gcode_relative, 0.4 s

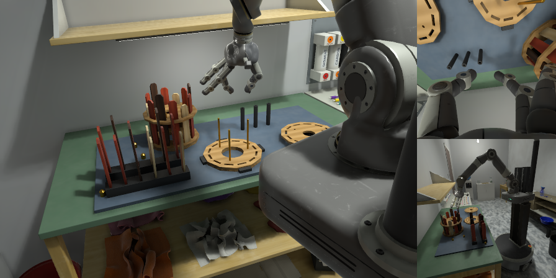R 671 -208 191, 24 -9 -97, 48 88 4, 38, tips 0 -34 176, 30 120 161, 0 27 178, -30 125 157. Base. Camera -137 426 521, 76 -46 -46, -55 -84 -6

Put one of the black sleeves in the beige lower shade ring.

G91 G1 X12.3 Y-24.2 Z-53.6 A-0.2 B-0.5 C-1.2 S37.1
M100 (thumb) 0.0 1.7 0.0
M100 (index) 0.0 -1.2 1.0
